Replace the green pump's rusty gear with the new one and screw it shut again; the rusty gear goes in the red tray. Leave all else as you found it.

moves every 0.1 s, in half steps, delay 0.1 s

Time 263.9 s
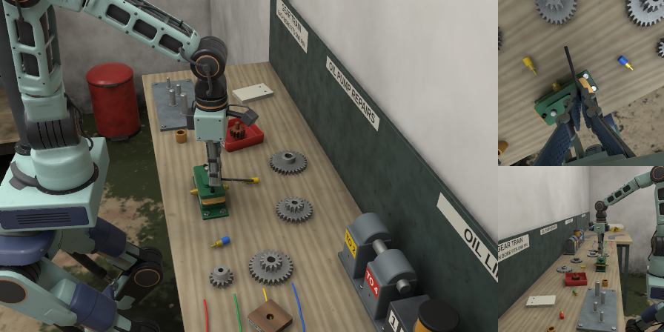C536 R481676483500600500492500400004e402569491

hold
R499500498500526500500
R499500498500546500500
R499500498500532500500
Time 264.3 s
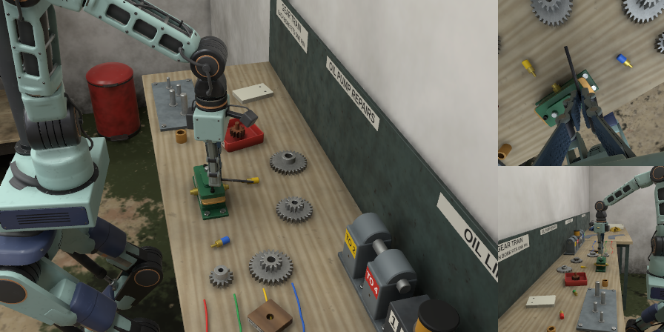C536 R481676483500600500483500401004e402569491

R500500500
hold
hold
R500500500500518500500
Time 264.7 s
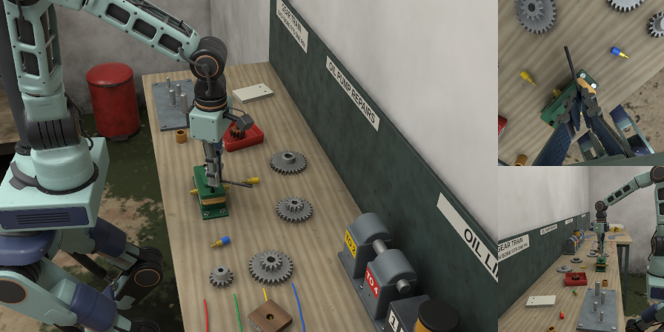C536 R481676483500600499469499405004e402568492

R499500498500532500500
R499500498500524500500
hold
hold
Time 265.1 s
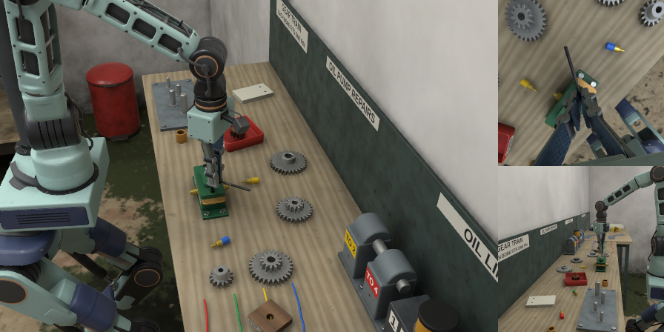C536 R481676483500600499455499410004e402568492

R500500500500512500500
R500500500500522500500
R500500500500518500500
hold
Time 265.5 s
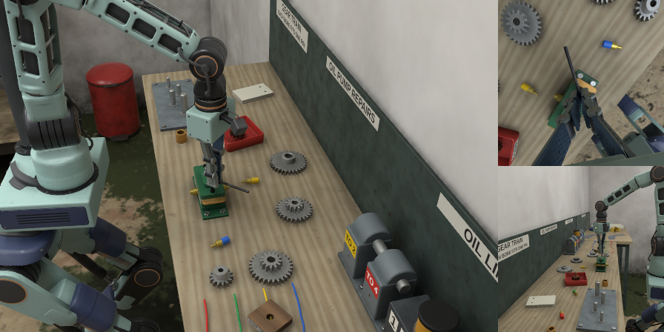C536 R481676483500600499448499415004e402568493

hold
R500500500500490500500
R501500502500482500500
R501500502501486502500
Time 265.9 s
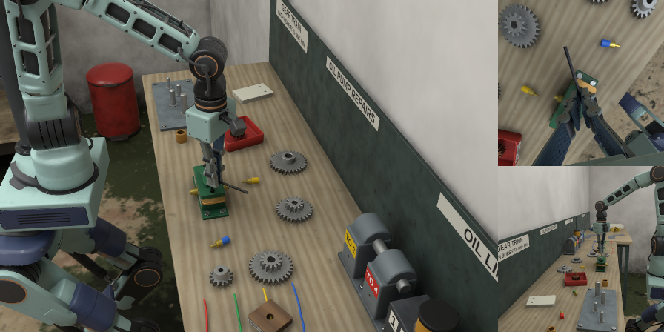C536 R481676483500600499448499414004e402568492

hold
R500500500
R500500500500500497500
hold
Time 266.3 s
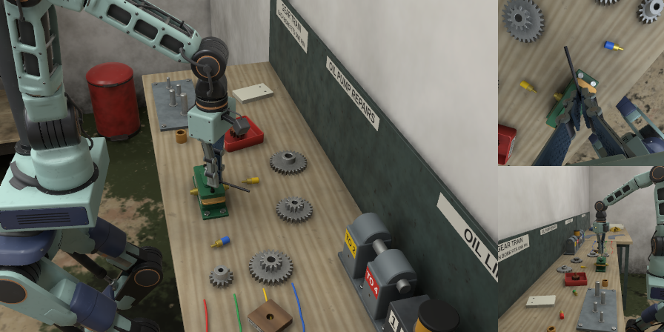C536 R481676483499600499454499411004e402569491

hold
R500500500500500500520
hold
hold
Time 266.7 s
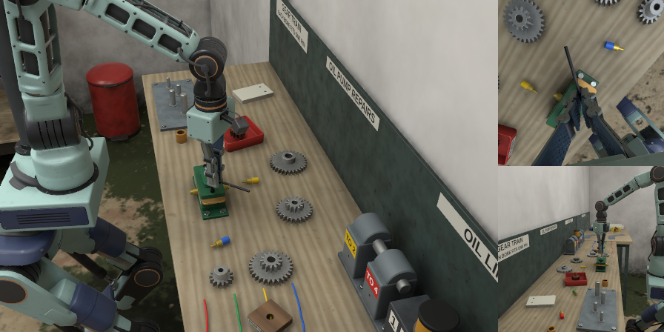C536 R481676483500600499454500411007e402568492

hold
R500496500
R503478498e498498514
R506462498e497498520
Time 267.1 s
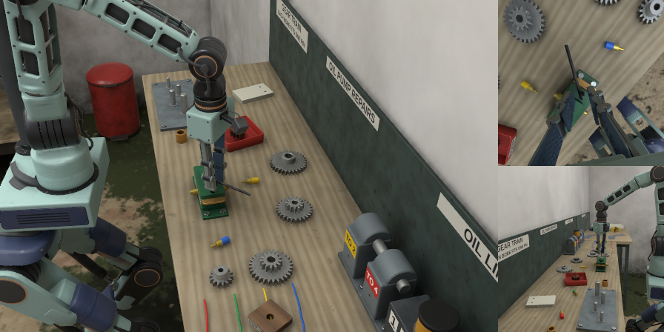C536 R481676483501600499454500411026e402568492

R504472499e498498511
Re501500502
hold
hold
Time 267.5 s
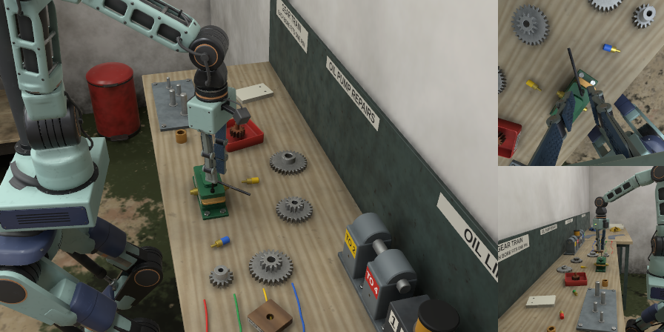C536 R482671482500600499454500411026e401568495

R509500488521502492500
R518498477542502483500
R522498466552502479500e491516422
R523502470553502478500
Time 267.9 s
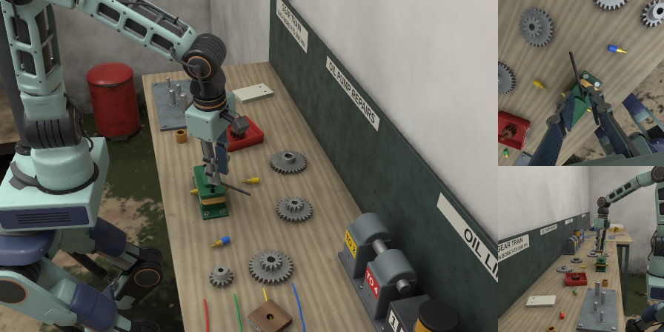C536 R483671480506599515453516413026e400569490

R521506472553504478500
R520508470553504478500
R521512472553502478500
R521516474553502478500
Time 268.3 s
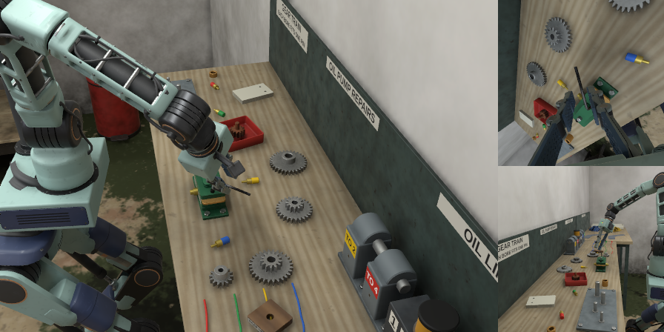C536 R488672473523582552458556429026e397578464

R519518476550502480500e489596388
R516516478542502483500
R510510490524502489500
hold
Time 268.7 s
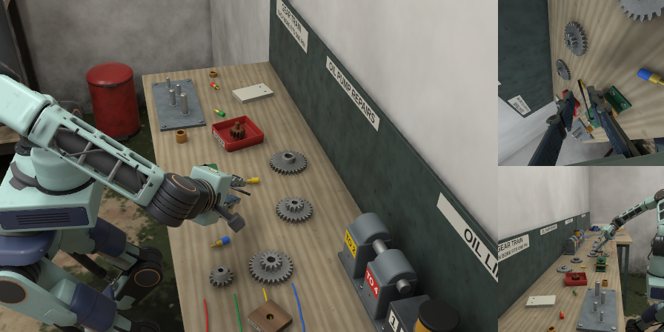C536 R492675468534554577468584456026e394598438

hold
R500500500
hold
hold
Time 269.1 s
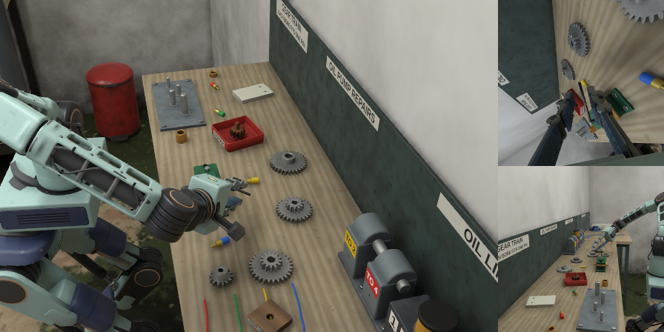C536 R493676468536550579470586459026e393601436

R503508510500500500490
R506514518
R507514520
R508510517
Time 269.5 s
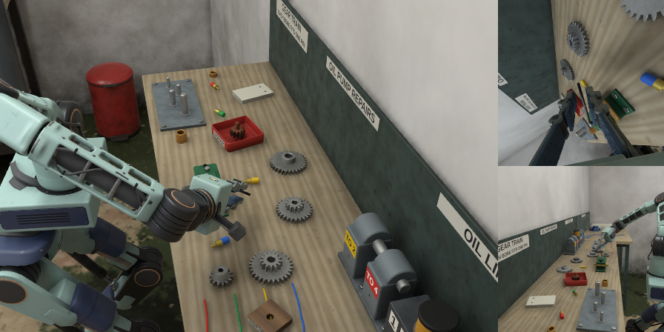C536 R493677470535550579470586459016e394601436

R503506510
hold
R500500500
hold
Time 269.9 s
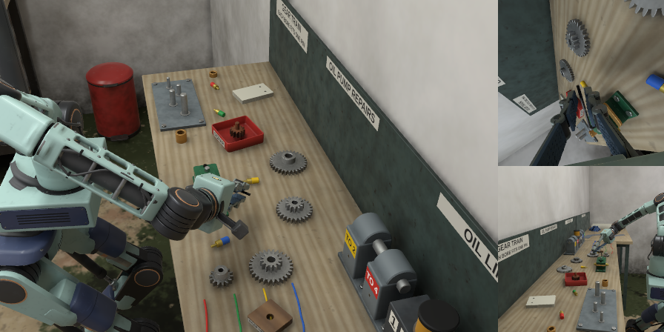C536 R494679472536550579470586459016e395602436

R500500500500498500484
hold
hold
hold
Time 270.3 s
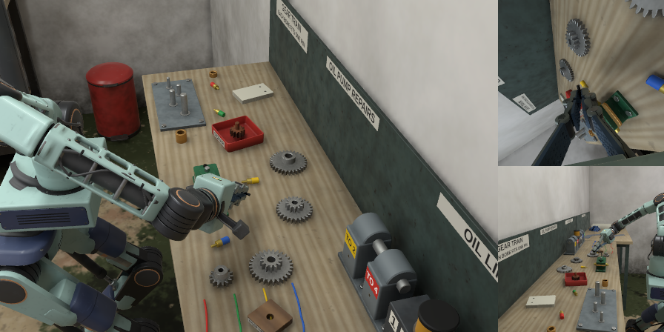C536 R494679472535550579470586459004e395602436

hold
hold
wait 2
R498492501496502491500
R494482502491502482500
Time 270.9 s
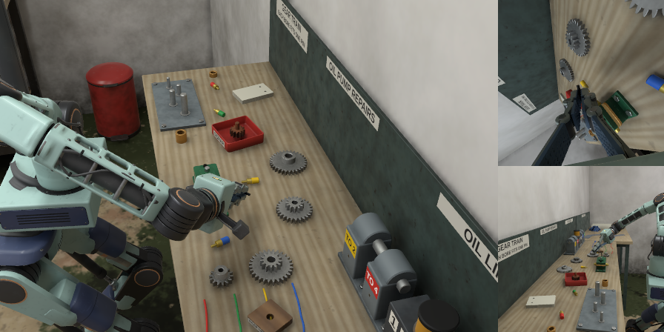C536 R494679472535550579470586459004e395602436

R494462502492500486500
R496444505
R488430524e483454540
R475426546501500502500e472444556
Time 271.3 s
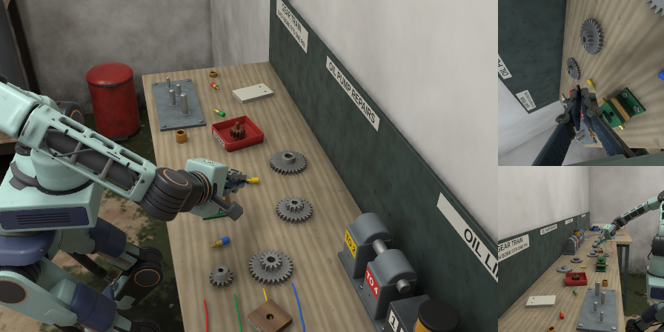C536 R493669473540551576477586455004e389597440

R461442574503504508500e467438570
R451464594506508521500e472434586
R446482601509514538500e488430607
R446492601510518553500
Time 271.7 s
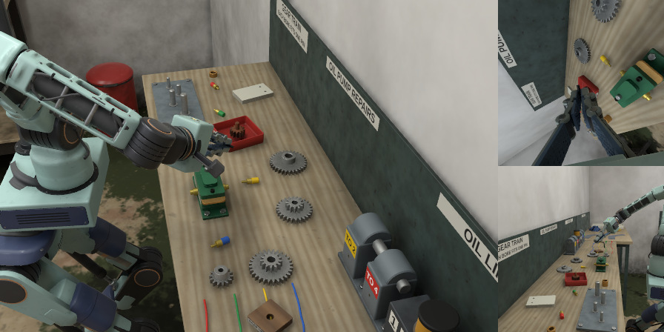C536 R484658491538554575465583458004e383582456

R450502597510524560500
R456510595508528564500e516458618
R462518599506534571500e498480571
R465524604504538575500e494492539
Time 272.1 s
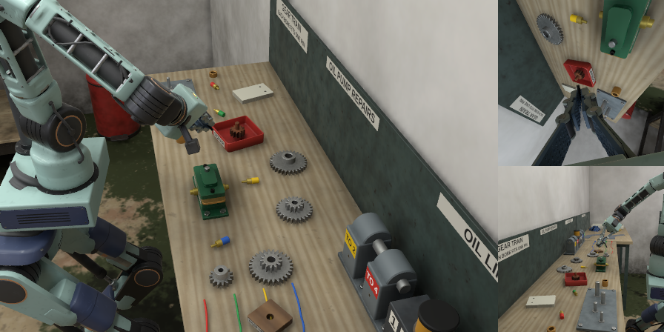C536 R474659512526565572423559474004e385569485

R475528606499542576500e509492538
R485530604496546575500
R494528599492550573500
R503526598488552571500
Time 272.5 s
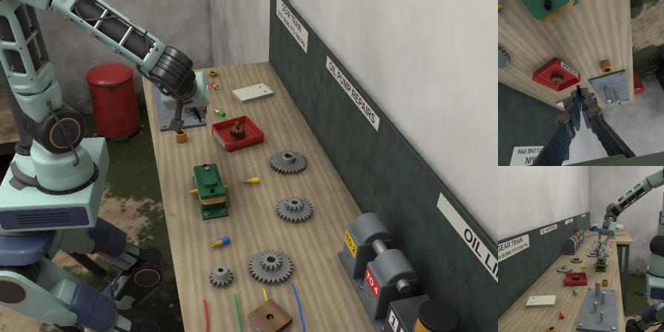C536 R469666535508576565400506505004e388567495

R508520601484554569500
R513514608482554566500
R518510614480554560500
R524506619478552554500e557520600
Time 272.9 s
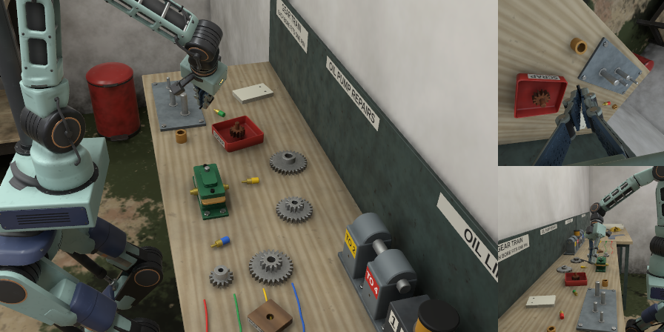C536 R472670558490584554420461546004e401567511

R531504622478548547500e555532614
R538504624479542538500e554542615
R547512622486530525500e556552605
R556524615496514511500
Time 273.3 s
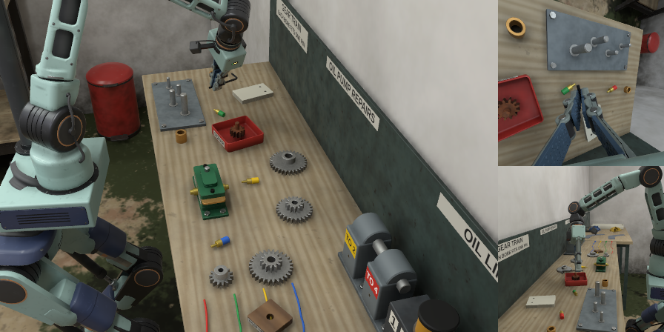C536 R479672586478587544456451575004e414574535

R552544593501506504500
R542566569
R527568540
R514556515
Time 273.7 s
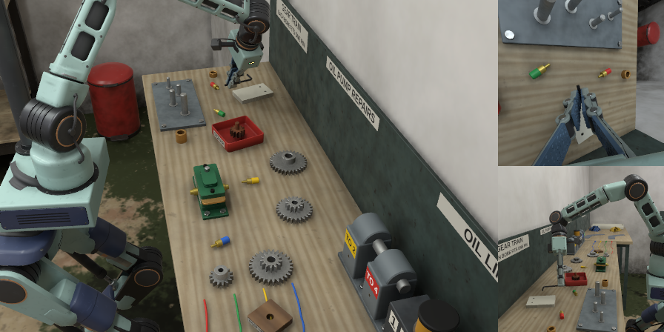C536 R489683604476587544461450578004e426587552

R504534499
hold
hold
hold
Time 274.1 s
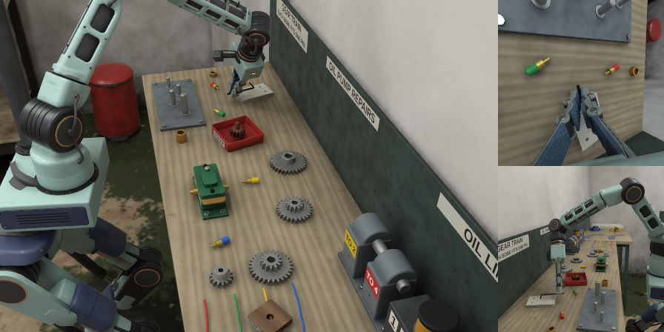C536 R490690605477586545461450577004e429590555

hold
hold
R500510500
R499520498499500498500
R500522497
